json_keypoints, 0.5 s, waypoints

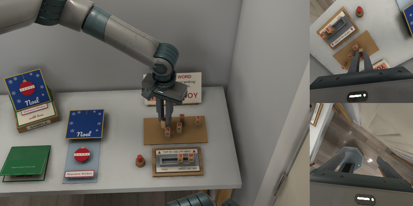R 404 -178 228, 0 0 -100, 0 -100 0, 128. L 615 304 61, 0 0 -100, -60 80 0, 15. Base. Camera 272 -355 1007, 28 59 -76, 89 -46 -3
{"right": {"points": [404.6, -178.1, 347.8, 404.3, -104.1, 227.9, 404.3, -252.1, 227.8]}, "left": {"points": [615.4, 304.3, 181.3, 604.6, 318.2, 61.3, 625.5, 290.2, 61.2]}, "base": [0.0, 0.0, 0.000]}

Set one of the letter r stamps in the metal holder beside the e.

{"right": {"points": [404.1, -178.2, 348.0, 403.9, -104.2, 228.0, 404.0, -252.2, 228.0]}, "left": {"points": [602.0, 269.5, 223.6, 587.6, 271.1, 103.6, 616.4, 267.1, 103.6]}, "base": [0.2, 0.0, -0.001]}
